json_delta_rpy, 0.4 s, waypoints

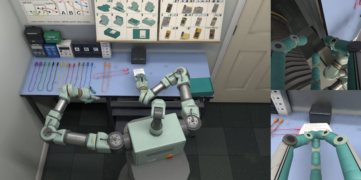R 583 -58 944, 97 -11 -23, -21 -84 -49, 0, tips 0 -7 146, 6 3 146, -7 4 147. L 469 287 964, 20 -58 -79, 95 -8 31, 40, tips 0 28 147, 24 -14 147, -24 -14 146. Base. Camera -533 237 2421, 56 -13 -82, -24 -97 -1

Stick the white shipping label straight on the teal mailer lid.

{"right": {"position": {"x": -75.5, "y": 10.7, "z": -1.5}, "rotation": {"roll": -0.2, "pitch": 0.7, "yaw": 6.4}, "thumb": {"thumb_x": 0.0, "thumb_y": 7.1, "thumb_z": -3.5}, "index": {"index_x": -9.8, "index_y": -5.1, "index_z": -5.9}, "middle": {"middle_x": 10.9, "middle_y": -7.0, "middle_z": -7.0}}, "left": {"position": {"x": -0.1, "y": 0.3, "z": -0.2}, "rotation": {"roll": -0.1, "pitch": 0.0, "yaw": 0.0}, "grip": 0.29, "thumb": {"thumb_x": 0.0, "thumb_y": 0.1, "thumb_z": 0.0}, "index": {"index_x": 0.3, "index_y": -0.1, "index_z": 0.1}, "middle": {"middle_x": 0.0, "middle_y": -0.4, "middle_z": 0.5}}}
